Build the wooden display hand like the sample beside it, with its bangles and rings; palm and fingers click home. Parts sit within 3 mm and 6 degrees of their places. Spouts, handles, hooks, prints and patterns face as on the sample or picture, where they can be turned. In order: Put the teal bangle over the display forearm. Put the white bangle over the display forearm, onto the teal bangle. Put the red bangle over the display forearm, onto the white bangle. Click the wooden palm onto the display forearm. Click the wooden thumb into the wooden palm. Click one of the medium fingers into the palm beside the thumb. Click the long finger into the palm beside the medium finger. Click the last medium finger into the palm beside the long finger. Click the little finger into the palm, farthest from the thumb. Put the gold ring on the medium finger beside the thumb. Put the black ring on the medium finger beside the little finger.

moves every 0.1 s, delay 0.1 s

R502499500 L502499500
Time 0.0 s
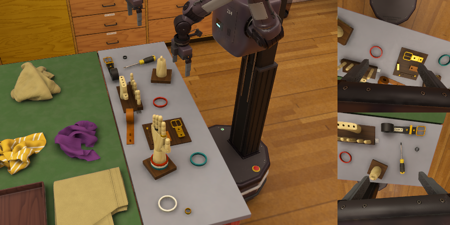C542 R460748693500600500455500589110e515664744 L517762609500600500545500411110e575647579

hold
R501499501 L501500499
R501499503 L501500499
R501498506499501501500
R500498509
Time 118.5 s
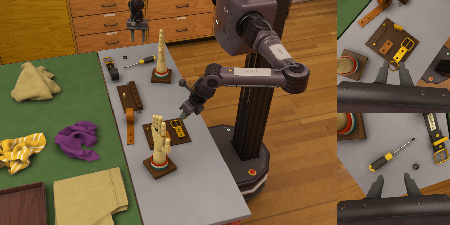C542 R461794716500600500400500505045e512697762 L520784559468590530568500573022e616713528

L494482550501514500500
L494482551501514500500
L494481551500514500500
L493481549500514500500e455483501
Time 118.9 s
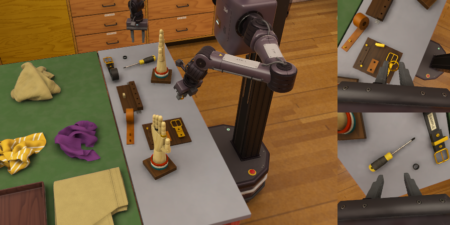C542 R461794716500600500400500505045e512697761 L517776581475590536582500557022e602709526

L492482549501514500500e454481504
L491482549501514501500
L491482549501514501500
L490482548500514500500
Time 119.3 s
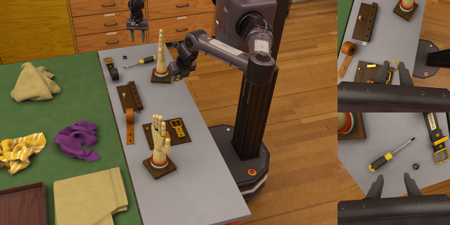C542 R461794716500600500400500505045e512697762 L512769603483590540593500537022e581702528

L489482548500514500500
L488482548500513500500e453481527
L489482548501513501500
L489482548501514501500
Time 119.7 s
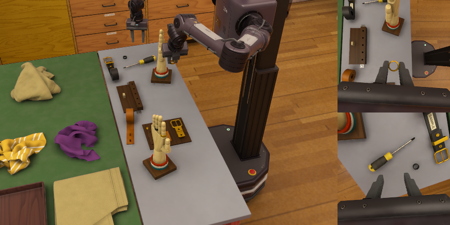C542 R461794716500600500400500505045e512697762 L507761625493590543599500517022e559694537

L489482547500512500500
L488482546500510500500
L488482546501508501500
L488482546501505501500
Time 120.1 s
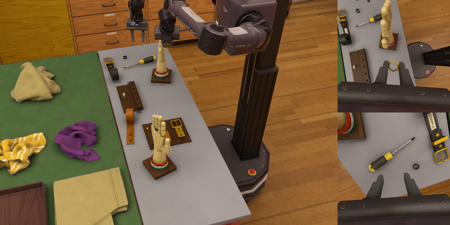C542 R461794716500600500400500505045e513697762 L500753646501590543600500498022e542688553

L489484543500503500500
L490488538
L493496527
L497502514
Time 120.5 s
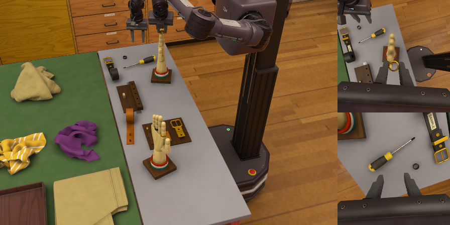C542 R461794716500600500400500505045e512697762 L494747666504590543600500492022e532683571

L500502504501500501500
L501500500
hold
hold
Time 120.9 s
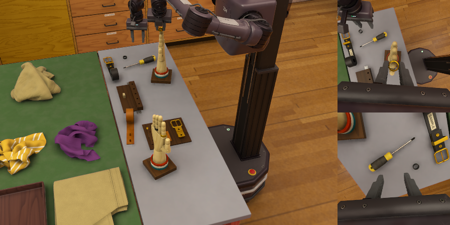C542 R461794716500600500400500505045e512697762 L493747670503590544600501492022e531683574

hold
hold
L502500497
L502500496
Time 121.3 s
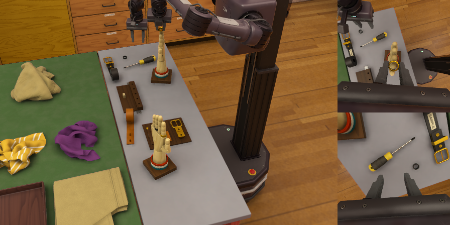C542 R461794716500600500400500505045e512697762 L493747670503590544600501492022e531683574

hold
hold
hold
L501501500
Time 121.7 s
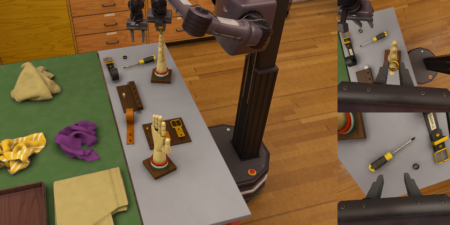C542 R461794716500600500400500505045e512697762 L493747669503590544600501492022e531684574

L501503500
L502506500
L502511499
L502517499500500499500
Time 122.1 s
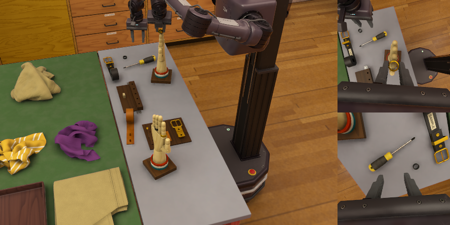C542 R461794716500600500400500505045e512697762 L493750670503590544600501492022e530684574

L501522500
L501525500
L502525499
L502524499
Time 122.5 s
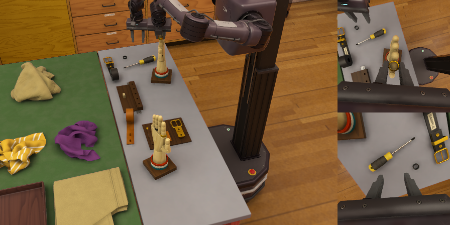C542 R461794716500600500400500505045e512697762 L493760670504590543600499492022e528689574

L502523499e497507502
L502517499e498504503
L501511499500500501513e498506502
L501506499
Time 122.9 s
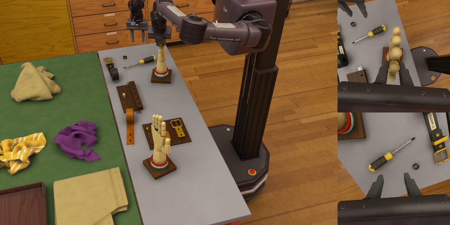C542 R461794716500600500400500505045e512697762 L493769670504590544600500492022e527693574

hold
hold
hold
hold
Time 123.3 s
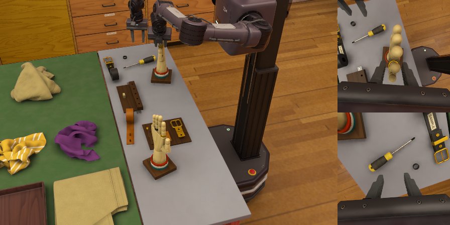C542 R461794716500600500400500505045e513697762 L493770670503590544600500492035e527694574

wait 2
R497502501 L502493499
R491506503 L501488497498500500500
R483513507e489508491 L498488487492500501500
R475519510e485515488 L495492476486500501500
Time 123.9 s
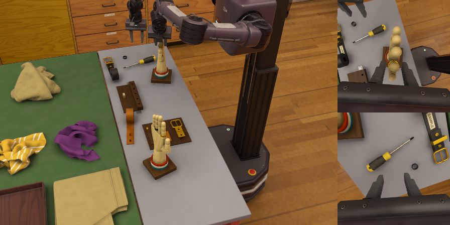C542 R459796717501600500400501505045e511698761 L493768669503590542600500492035e527692574

R470526512e482518484 L493497466480500502500
R469530512500500501500 L492501461479500502500
R474531510e482522479 L494502461494499501500
R480529507 L498502463512500499500
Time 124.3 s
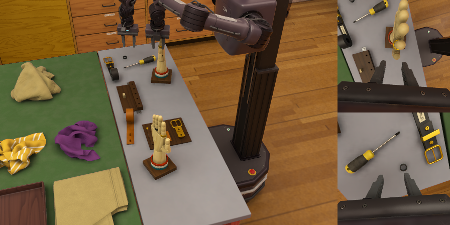C542 R446807722501600500400501505045e504705754 L490766656501599517600500492035e529682581

R489521502 L504503465520500498500
R496512499 L511502468521500498500
R501505500 L522502468513500499500
L532504467
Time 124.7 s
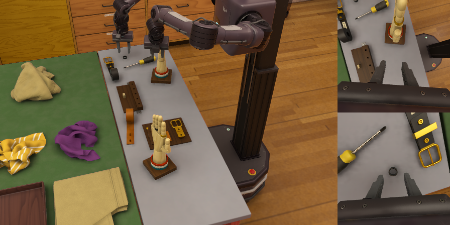C542 R439817724500600500400500505045e500711749 L491768640503592540600500493035e538690556

L534506470
L531507473
L522509481
L512509489
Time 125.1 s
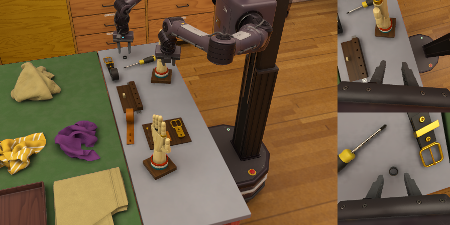C542 R440818725500600500400500505045e500711749 L505770627503590543600500493035e553694541

L505506495
hold
hold
hold
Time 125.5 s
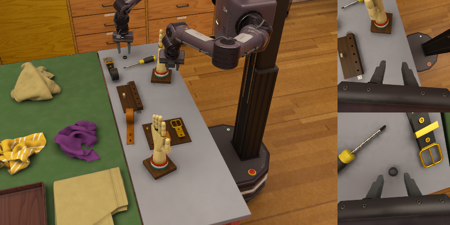C542 R439818724500600500400500505045e500711749 L508773624503590543600500493035e555695539

hold
hold
hold
R502498498
hold
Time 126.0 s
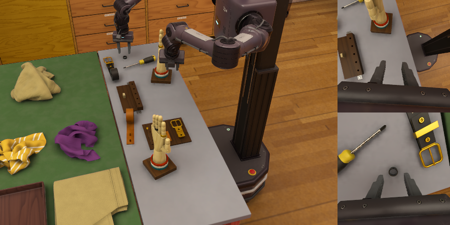C542 R439818724500600500400500505045e500711749 L508773625503590543600500493035e555695539

hold
hold
R501503500
R501508500
R502512499
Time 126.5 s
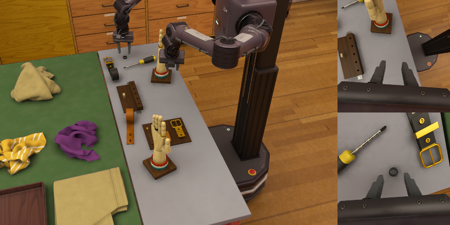C542 R440818724500600500400500505045e500712749 L508773625503590543600500493035e555695539

R502515498
R501512499
R501508499
hold
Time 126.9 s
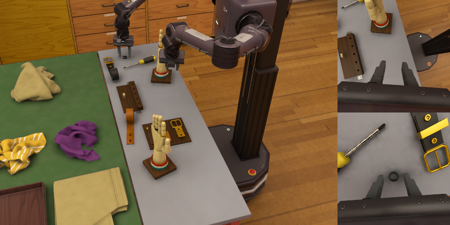C542 R440824724500600500400500505045e499715747 L508773625503590543600500493035e555695539

R502500500
R502499500500500500460
R501499500500500500460
R501499500500500500460
hold
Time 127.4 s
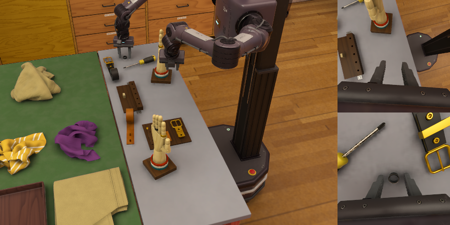C542 R440826724500600500400500505045e499716746 L508773625503590543600500493035e555695539

hold
R502499499500500500468
hold
hold
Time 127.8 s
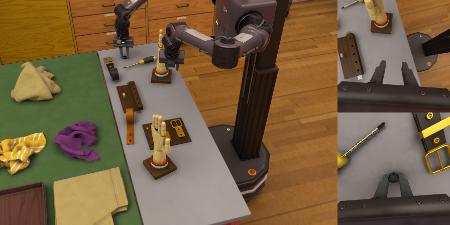C542 R440826724500600500400500505023e499716746 L508773625503590543600500493035e555695539

hold
R501499500
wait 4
R501492499
R502484499
R504472498
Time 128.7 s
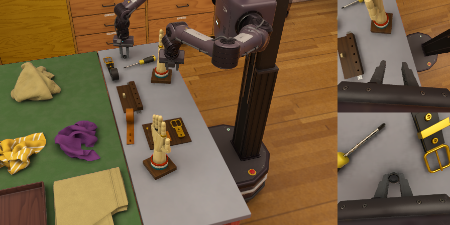C542 R440824724500600500400500505022e499715747 L508773625503590543600500493035e555695539

R506462496
R512456490
R519453484e510479512
R524453481e511480512
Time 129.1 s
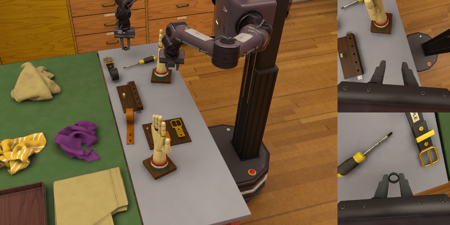C542 R443807721500600499400500505022e503708752 L508773625503590543600500493035e555695539

R527456479e510485510
R529458477500501500500e508485506
R530459476e507481503
R531461475e505475498
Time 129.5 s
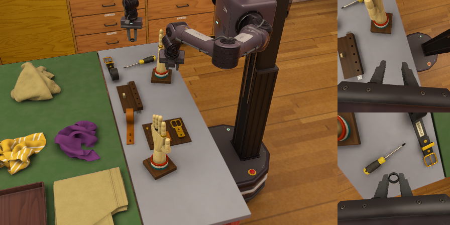C542 R455787711499600499400499506022e509700758 L508773625503590543600500493035e555695539

R532462474500501499500e505472496
R532462474e505473494
R532462474e505471492
R533462474e506467488
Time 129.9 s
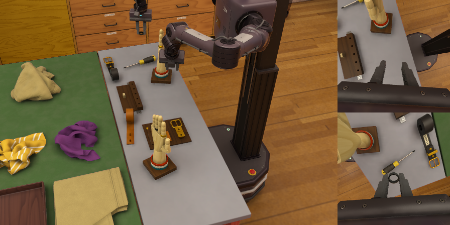C542 R469771700499600500400499507022e512689759 L508773624503590543600500493035e555695539

R533462474e508466487
R533463474500501499500e509468486
R532463473e511468485
R532468473e509473485
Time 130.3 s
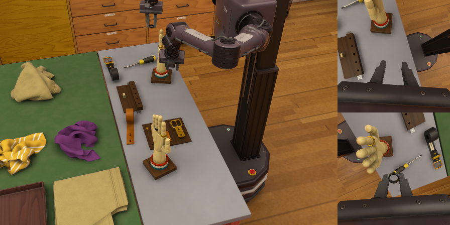C542 R483754689499600500400499508022e517675755 L508773624503590543600500493035e555695539

R530477475e505482487
R521492483
R511505491
hold
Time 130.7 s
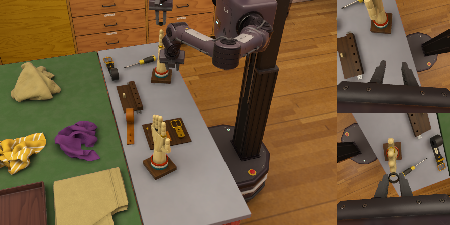C542 R494747681500600500400500508022e520667750 L508773624503590543600500493035e555695539

R501502499
hold
hold
R502499500
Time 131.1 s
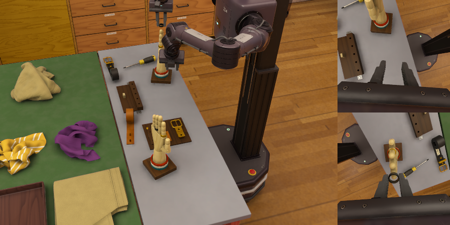C542 R494748680500600500400500508022e519667750 L508773624503590543600500493035e555695539

hold
R501500501
hold
hold
hold
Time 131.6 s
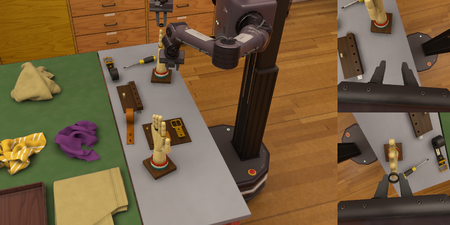C542 R494748680500600500400500508022e519667750 L508773624503590543600500493035e555695539

R502500500
R502502500
R501506500
R501511500
R501518500
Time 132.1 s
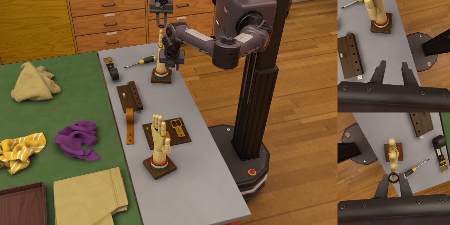C542 R494751680500600500400500508022e519668750 L508773624503590543600500493035e555695539

R501523500
R501524500
R502525500e491505496
R502525500
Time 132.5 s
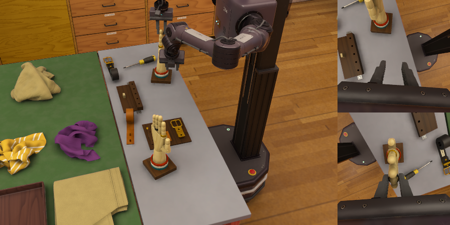C542 R494761680500600500400500508022e515672750 L508773624503590543600500493035e555695539

R501523500
R501517500
R501511501500500501513
R502505500
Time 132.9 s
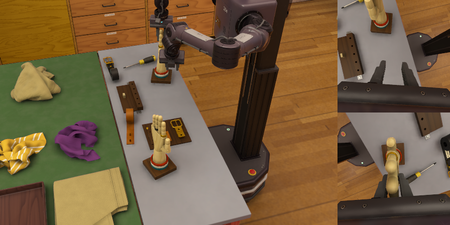C542 R494770680500600500400500508022e512674748 L508773624503590543600500493035e555695539

R501501500
hold
hold
hold
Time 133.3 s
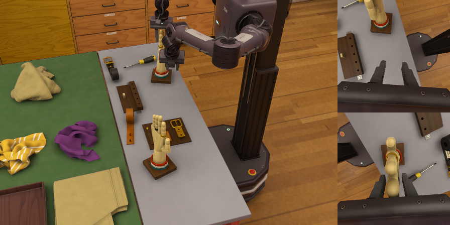C542 R494771680499600500400499508035e511675748 L508773624503590543600500493035e555695539

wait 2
R502494500
R502486500
R501473500
R500463499e512486501
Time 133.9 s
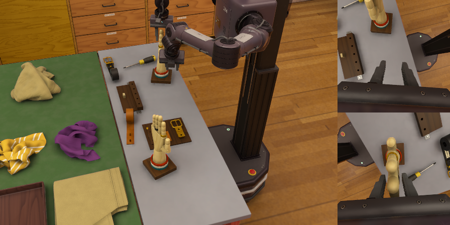C542 R494768680499600500400499508035e512674749 L508773624503590543600500493035e555695539

R498455497e513482497
R496451494e512481493
R493452489e509478485
R488456484e510472476
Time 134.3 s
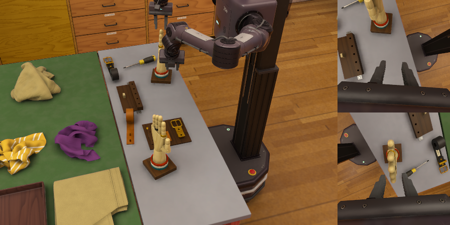C542 R493749679499600500400499508035e518667749 L508773625503590543600500493035e555695539

R480465477e504473466
R475475470e495481459
R473486468
R475495470
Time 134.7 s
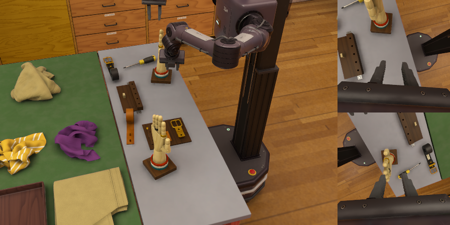C542 R484733669500600500400500508035e521656736 L508773624503590543600500493035e555695539

R483502480
R492505490
R498503498
R501501501
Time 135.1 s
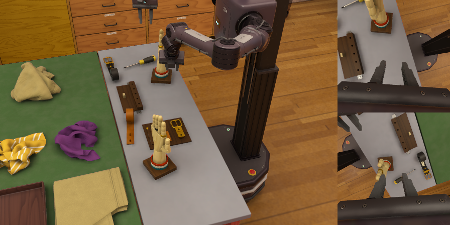C542 R476733659500600500400500507035e516656724 L508773624503590543600500493035e555695539

L501499501
hold
hold
hold
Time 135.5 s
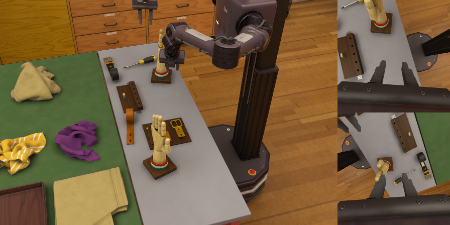C542 R476734659500600500400500507035e516656724 L508773624503590543600500493035e555695539

hold
hold
hold
hold
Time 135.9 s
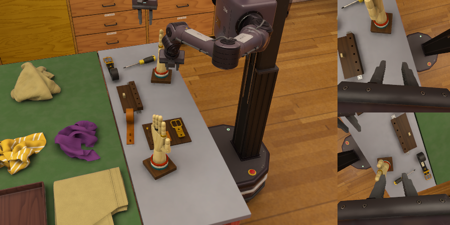C542 R476734659499600500400499508035e516656724 L508773624503590543600500493035e555695539

hold
hold
hold
hold
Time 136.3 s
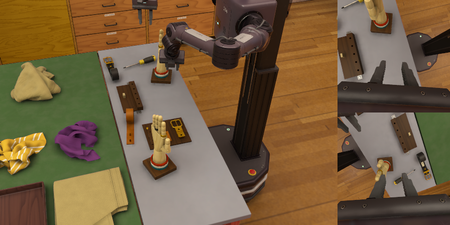C542 R476734659499600500400499508035e516656724 L508773624503590543600500493035e555695539

done
